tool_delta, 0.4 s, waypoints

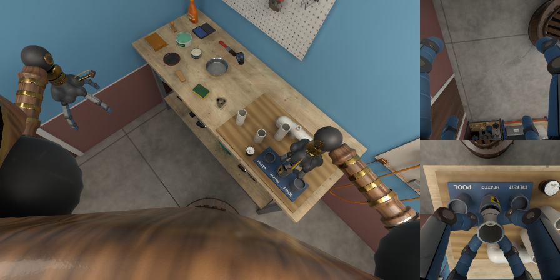R 380 878 256, 0 100 0, 9 0 100, 43, tips 0 -29 178, 31 0 178, 0 33 179, -31 -1 179. L -563 785 500, 0 100 0, 98 0 -20, 195, tips 0 110 179, 110 0 179, 0 -110 179, -110 0 179. Base. Camera 1093, 0 92 39, 100 0 0

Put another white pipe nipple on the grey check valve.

R499500524500500500485t500510496i482502492m500482492r517501492 L501500500 B500500500
